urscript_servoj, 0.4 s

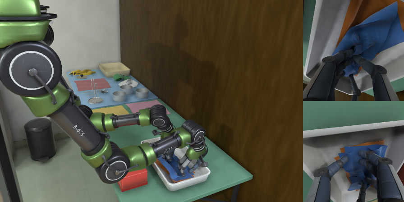R joints -9 22 75 4 -68 -168, 620 -103 828, -21 17 -96, -98 -1 21, 23, tips 0 -21 146, 12 19 147, -12 19 146. L joints -25 17 85 -23 -74 -120, 584 -1 840, 0 -21 -98, 87 48 -10, 0, tips 0 8 145, 12 -7 147, -12 -7 147. Torso joints 643. Base. Camera 125 -785 1523, 38 83 -40, 91 -40 3
servoj([-0.1511, 0.3848, 1.3175, 0.0713, -1.1914, -2.9294]) # right
rq_move(209) # right
set_thumb([0.000, -0.021, 0.146]) # right
set_index([0.012, 0.019, 0.147]) # right
set_middle([-0.012, 0.019, 0.146]) # right
servoj([-0.4432, 0.2899, 1.4797, -0.4023, -1.2907, -2.0963]) # left
rq_move(255) # left
set_thumb([0.000, 0.008, 0.145]) # left
set_index([0.012, -0.007, 0.147]) # left
set_middle([-0.012, -0.007, 0.147]) # left
set_torso([0.643])
set_base([0.000, 0.000, 0.0000])

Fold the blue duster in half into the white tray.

servoj([-0.1512, 0.3856, 1.3140, 0.0714, -1.1906, -2.9294]) # right
rq_move(206) # right
set_thumb([0.000, -0.022, 0.146]) # right
rq_move(216) # left
set_thumb([0.000, 0.019, 0.145]) # left
set_index([0.012, -0.017, 0.147]) # left
set_middle([-0.012, -0.018, 0.146]) # left
set_base([0.000, 0.000, -0.0003])
